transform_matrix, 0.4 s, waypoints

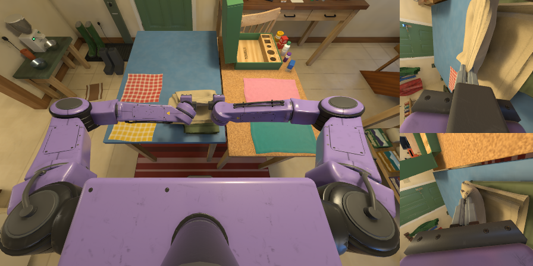R 555 -84 918, 79 1 -61, -61 -1 -79, 4. L 553 61 918, 80 0 -60, -60 0 -80, 7. Base. Head 0 66. Camera 110 0 1491, 41 0 -91, 0 -100 0
right matrix: 0.014 -0.608 0.794 0.555 -1.000 -0.006 0.013 -0.084 -0.004 -0.794 -0.608 0.918; gripper: 0.004
left matrix: 0.002 -0.605 0.797 0.553 -1.000 -0.004 0.000 0.061 0.003 -0.797 -0.605 0.918; gripper: 0.007
base: 0.000 0.000 0.000
head: -0.001 1.153

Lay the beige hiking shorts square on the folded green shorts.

right matrix: 0.012 -0.550 0.835 0.529 -1.000 -0.004 0.012 -0.086 -0.004 -0.835 -0.550 0.889; gripper: 0.006
left matrix: 0.001 -0.549 0.836 0.528 -1.000 0.000 0.002 0.061 -0.001 -0.836 -0.549 0.888
